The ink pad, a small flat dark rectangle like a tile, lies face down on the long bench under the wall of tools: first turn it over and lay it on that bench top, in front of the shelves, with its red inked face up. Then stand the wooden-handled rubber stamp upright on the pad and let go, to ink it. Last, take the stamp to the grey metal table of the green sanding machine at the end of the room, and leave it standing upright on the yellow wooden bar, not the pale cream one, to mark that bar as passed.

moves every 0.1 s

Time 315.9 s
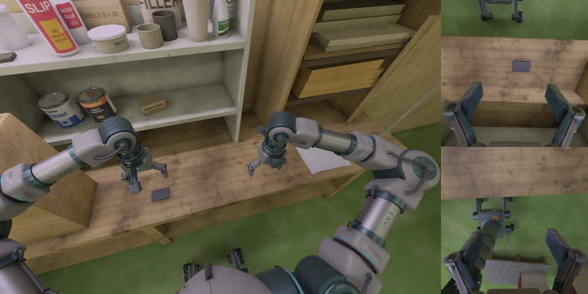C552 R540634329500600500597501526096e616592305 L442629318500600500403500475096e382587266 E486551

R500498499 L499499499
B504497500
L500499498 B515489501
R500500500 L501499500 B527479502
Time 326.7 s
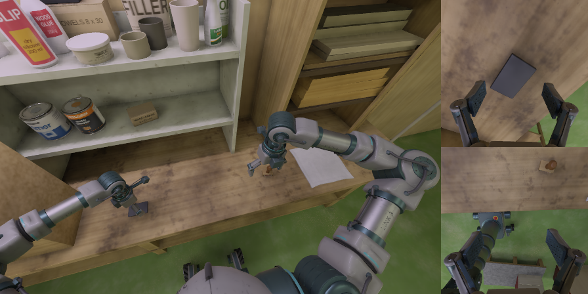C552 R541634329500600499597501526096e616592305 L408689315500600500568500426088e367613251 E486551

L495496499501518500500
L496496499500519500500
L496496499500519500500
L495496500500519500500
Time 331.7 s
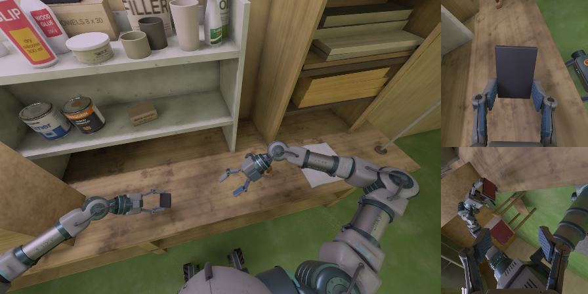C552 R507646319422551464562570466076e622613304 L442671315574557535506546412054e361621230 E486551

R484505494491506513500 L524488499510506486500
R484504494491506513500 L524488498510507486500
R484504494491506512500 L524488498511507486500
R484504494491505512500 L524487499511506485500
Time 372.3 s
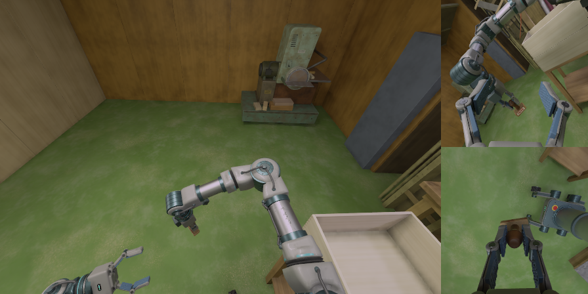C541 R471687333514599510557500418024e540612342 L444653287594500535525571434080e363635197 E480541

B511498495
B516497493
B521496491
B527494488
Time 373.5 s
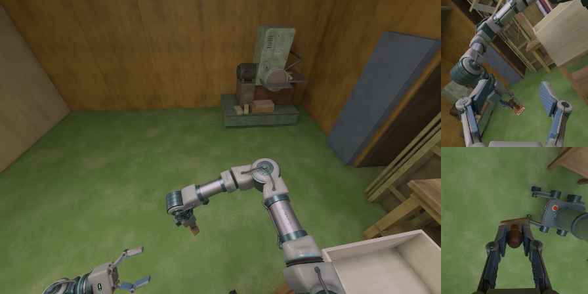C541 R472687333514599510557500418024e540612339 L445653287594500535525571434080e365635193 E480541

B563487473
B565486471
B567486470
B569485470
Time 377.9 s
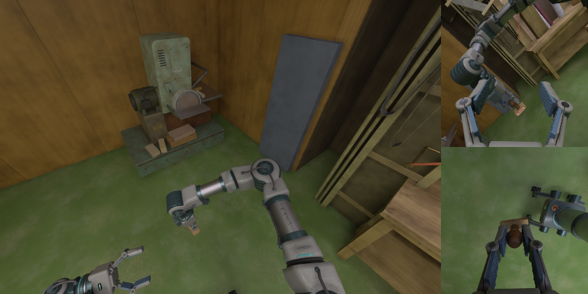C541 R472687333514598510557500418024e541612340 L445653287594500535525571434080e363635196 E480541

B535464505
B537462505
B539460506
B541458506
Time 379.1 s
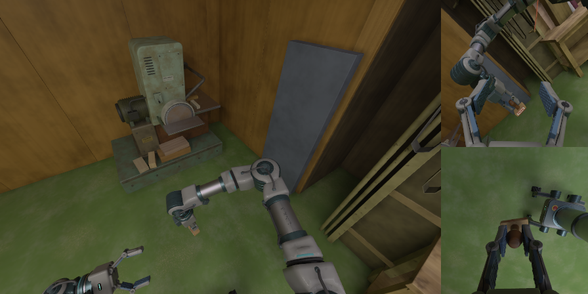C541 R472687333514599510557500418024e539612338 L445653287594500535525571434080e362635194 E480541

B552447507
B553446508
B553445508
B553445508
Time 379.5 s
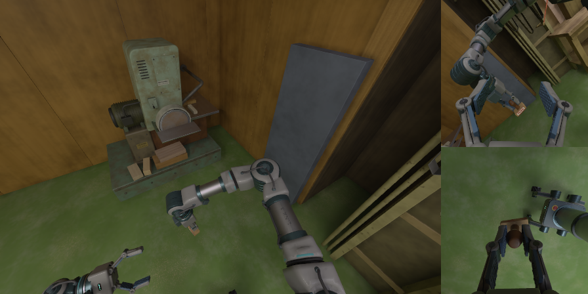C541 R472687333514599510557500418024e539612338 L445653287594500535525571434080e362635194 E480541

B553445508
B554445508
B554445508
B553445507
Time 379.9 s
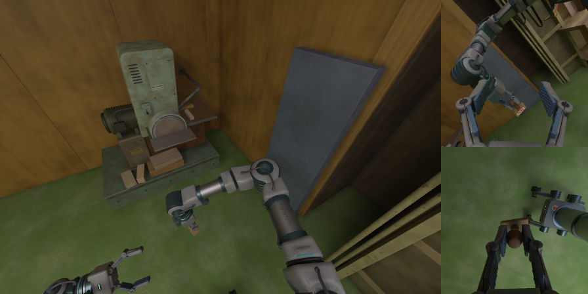C541 R471687333514599510557500418024e539612338 L445653287594500535525571434080e362635193 E480541

B553445507
B553446508
B552447508
B551448507
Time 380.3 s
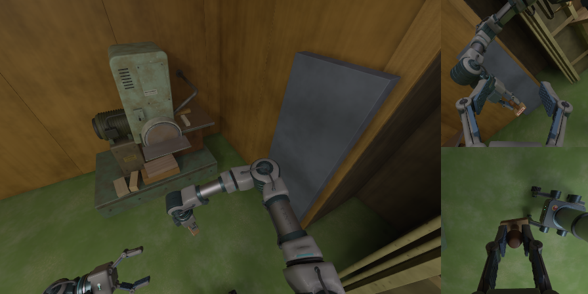C542 R471687332514599510557500418024e538612337 L444653287594500535525571434080e361635193 E480541

B550448507
B549449507
B547451507
B547452507
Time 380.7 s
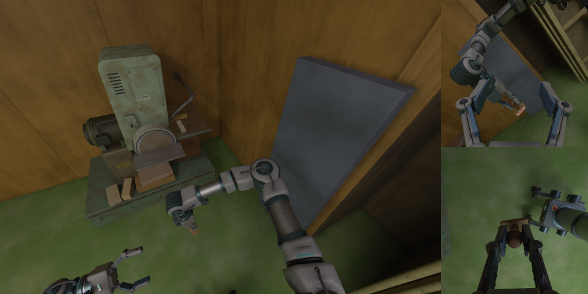C542 R471687332514599510557500418024e538612338 L444653287594500535525571434080e361635193 E480541

B545454507
B544455506
B542457506
B540459506
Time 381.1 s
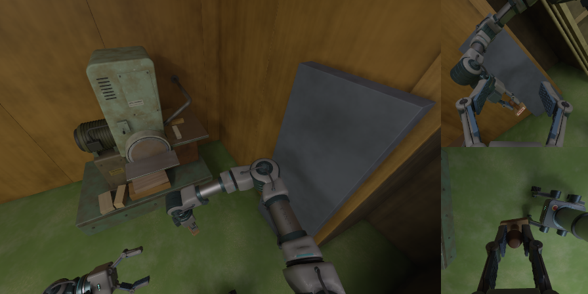C542 R471687332514599510557500418024e538612338 L444653287594500535525571434080e362635194 E480541

B538461506
B536462505
B534464505
B532467505
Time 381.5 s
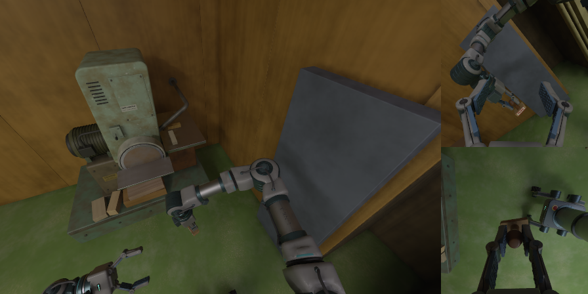C542 R471687332514599510557500418024e538612339 L444653287594500535525571434080e362635194 E480541

B530470504
B527472504
B525474504
B523476503
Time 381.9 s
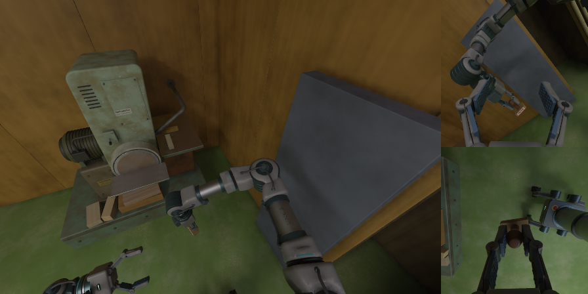C542 R471687332514599510557500418024e538612339 L444653287594500535525571434080e362635195 E480541

B520479503
B517482503
B515485502
B513487501
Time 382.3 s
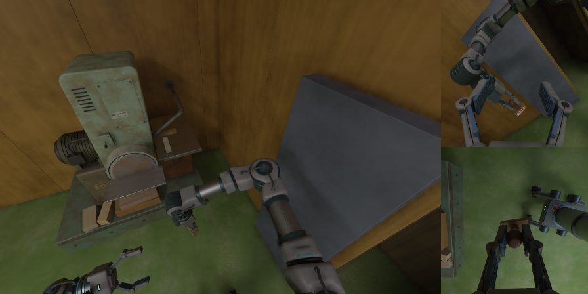C542 R471687332514599510557500418024e538612340 L444653287594500535525571434080e362635195 E480541

B509490501
B506493501
B504496501
hold
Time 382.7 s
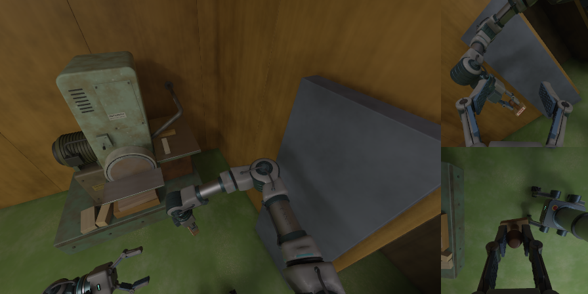C542 R471687332514599510557500418024e539612341 L444653287594500535525571434080e362635196 E480541

hold
hold
B501498502
B504494507
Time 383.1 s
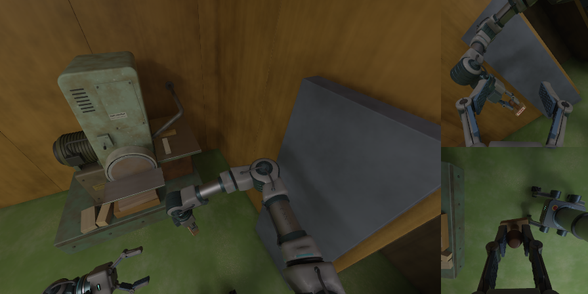C541 R471687333514598510557500418024e540612342 L444653287594500535525571434080e364635197 E480541

B507489514
B511484521
B515479527
B518473534
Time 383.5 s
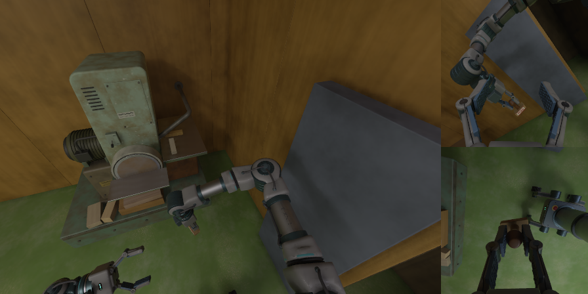C541 R473687334514598510557500418024e543612341 L446653288594500535525571434080e364636198 E480541

B521469541
B525465547
B529461552
B532457557
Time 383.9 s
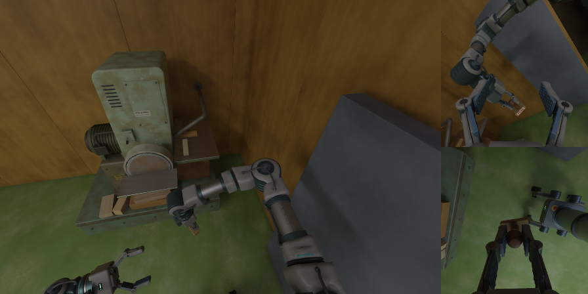C541 R472687334514598510557500418024e543612339 L445653288594500535525571434080e362636199 E480541

B534454562
B537451566
B539448570
B541445573
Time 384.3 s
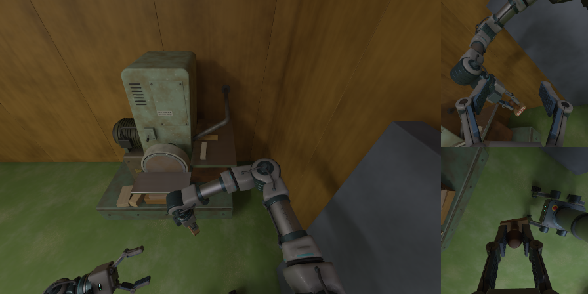C541 R472687333514598510557500418024e542612338 L445653287594500535525571434080e361635198 E480541

B542444575
B544443577
B545442579
B545441580
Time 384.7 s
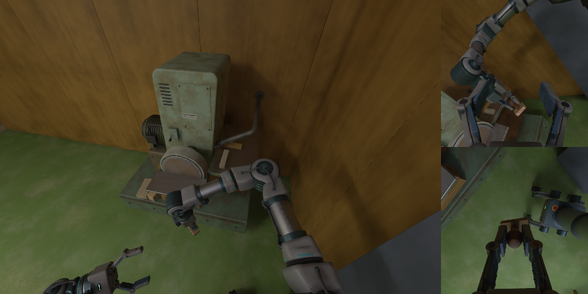C541 R471687333514599510557500418024e541612337 L444653287594500535525571434080e360635198 E480541

B545441579
B544442578
B544443578
B543444576
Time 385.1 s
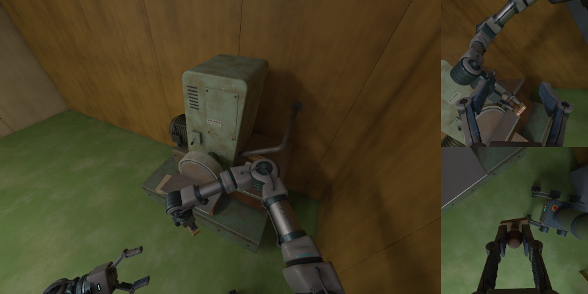C541 R471687333514599510557500418024e539612337 L444653287594500535525571434080e359635197 E480541

B541446573
B539448570
B537450567
B534453562
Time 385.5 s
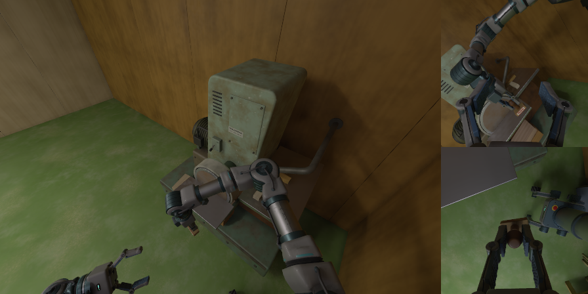C542 R470687332514599510557500418024e539612338 L444653287594500535525571434080e359635197 E480541

B531457557
B529461552
B526465547
B522469541
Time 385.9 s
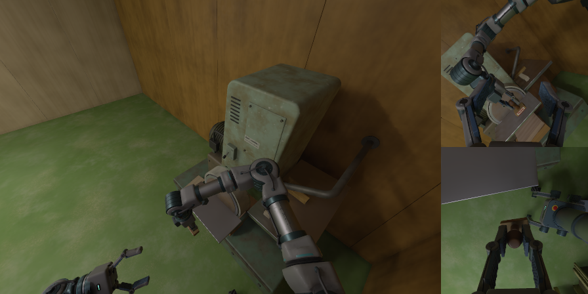C542 R470687332514599509557500418024e539612338 L444653286594500535525571434080e360635196 E480541

B518473535
B515478528
B511484521
B507490514
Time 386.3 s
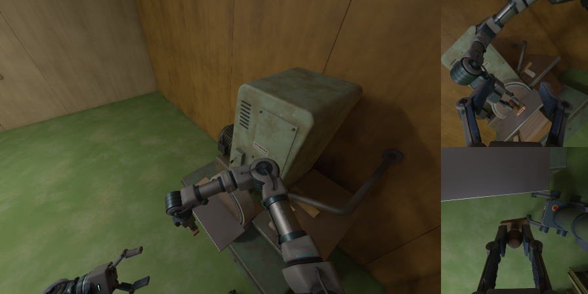C542 R470687332514599509557500418024e538612339 L443653286594500535524571434080e361635195 E480541

B504495507
hold
hold
hold
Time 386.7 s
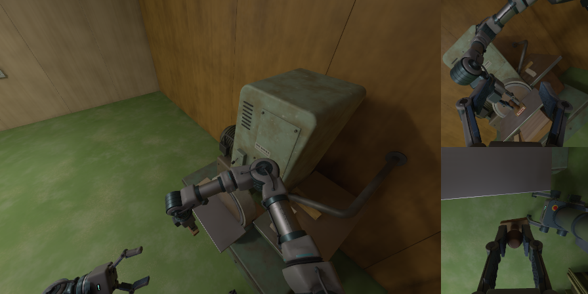C542 R471687332514599510557500418024e539612341 L444653287594500535525571434080e363635196 E480541

hold
hold
hold
hold
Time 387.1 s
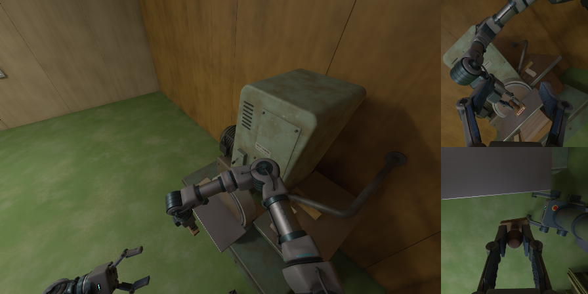C541 R471687333514599510557500418024e540612341 L444653287594500535525571434080e363635197 E480541

hold
hold
R503498499500501500500
R509497498500504500500
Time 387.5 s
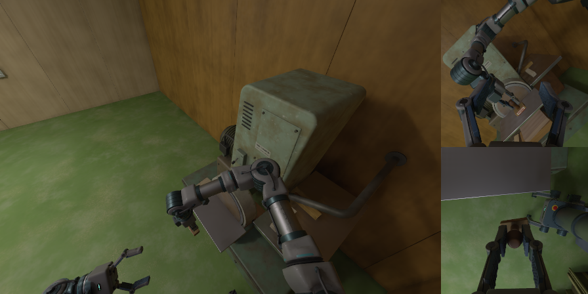C541 R472687333514598509556500417024e540612341 L444653287594500535525571434080e363635197 E480541

R517496498500508500500
R528494497500513500500
R536492496500517500500
R539492495500519500500
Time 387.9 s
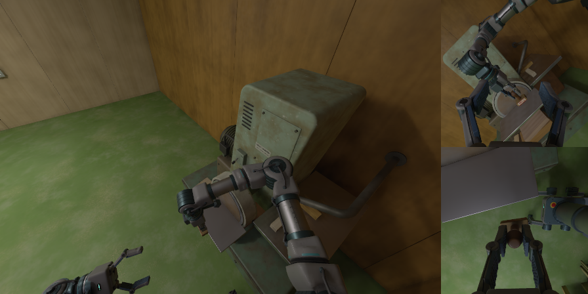C541 R484685332516599507537500407024e550610342 L444653287594500535525571434080e363635197 E480541

R539492494500520500500
R538492494500520500500
R538492495499519500500
R539492495499519500500
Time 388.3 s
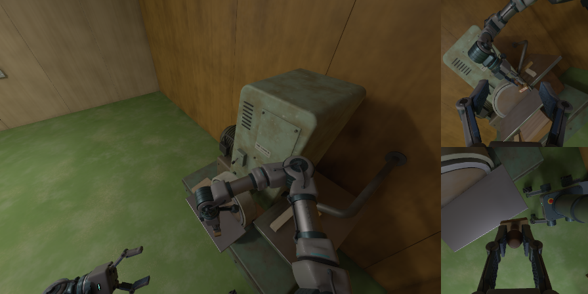C541 R500682330516599502509500400024e566609342 L444653287594500535525571434080e363635197 E480541

R539492495500519499500e535493492
R539492495500519499500
R538491495499520500500
R538491495499520500500
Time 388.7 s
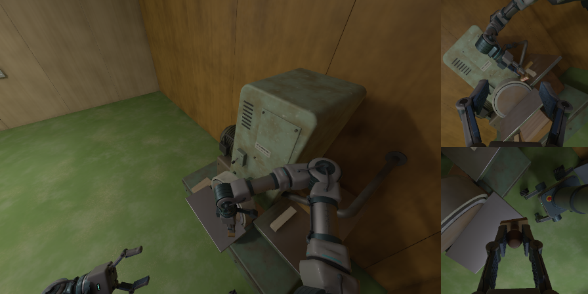C541 R516678328516599496480500402024e583607337 L444652287594500535525571434080e363634196 E480541

R539492495500519499500
R538492495500519499500
R538492495500519500500
R538492495500519500500
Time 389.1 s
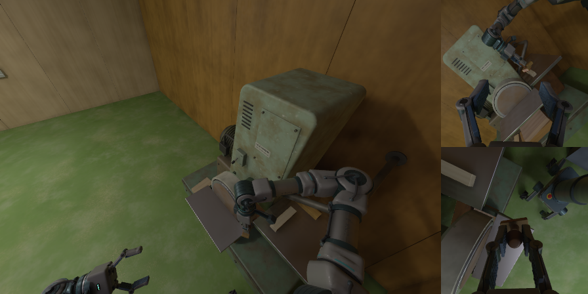C541 R532675326514599492453500412024e601608328 L444652287594500535525571434080e363634196 E480541

R539492495500519499500
R539492495499519499500e536504470
R538492495499519499500
R538492495500519499500
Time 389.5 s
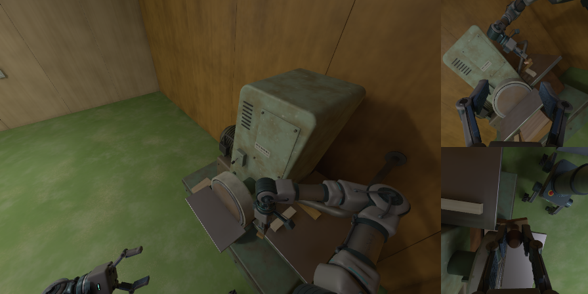C541 R547673325512599488430500428024e617611315 L444653287594500535525571434080e362635197 E480541

R538493495500519499500
R537492497500519500500
R537492499500519500500
R536492501500519499500
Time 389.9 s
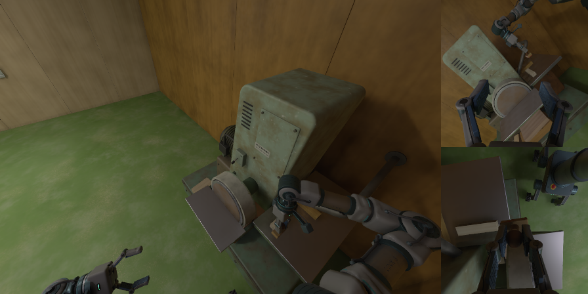C541 R563670324507599485413499451024e629618298 L444653287594500535525571434080e362635197 E480541

R535493505499519499500
R536492511500519499500
R537492516500519499500
R538492522500519499500
